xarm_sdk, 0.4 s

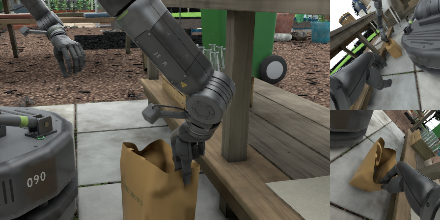R 174 -509 197, 0 0 -100, 68 73 0, 0, tips 11 37 126, 22 45 124, 6 50 126, -10 43 56, -22 42 51. L 412 59 326, -12 -32 -94, 33 88 -34, 44, tips 15 -17 124, 21 -76 126, 4 -77 125, -13 -77 121, -27 -79 109. Camera -448 -853 550, 81 51 -28, 53 -85 -1
right.set_servo_cartesian([174.2, -508.6, 197.0, 180.0, 0.0, 137.0])
right.set_gripper_position(0)
right.move_thumb(10.9, 36.6, 125.6)
right.move_index(22.4, 44.6, 123.7)
right.move_middle(5.9, 49.9, 126.0)
right.move_ring(-10.0, 42.5, 55.9)
right.move_little(-21.9, 42.1, 50.8)
left.set_servo_cartesian([411.8, 58.8, 326.3, -160.1, -0.1, 159.1])
left.set_gripper_position(392)
left.move_thumb(15.1, -17.2, 124.5)
left.move_index(21.0, -76.3, 125.6)
left.move_middle(3.7, -76.6, 125.0)
left.move_ring(-12.7, -76.6, 121.4)
left.move_little(-27.2, -78.8, 109.1)

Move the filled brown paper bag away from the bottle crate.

right.set_servo_cartesian([179.8, -513.2, 213.6, 180.0, 0.0, 133.1])
right.move_thumb(16.8, 57.3, 118.8)
right.move_index(21.2, 41.0, 122.6)
right.move_middle(4.9, 40.7, 121.3)
right.move_ring(-10.5, 42.1, 56.5)
right.move_little(-21.4, 41.9, 51.2)
left.set_servo_cartesian([411.8, 58.8, 326.4, -160.1, -0.1, 159.1])
left.set_gripper_position(390)
left.move_thumb(15.0, -17.5, 124.5)
left.move_index(20.6, -75.6, 125.5)
left.move_middle(3.6, -76.7, 125.0)
left.move_little(-28.0, -78.5, 109.7)
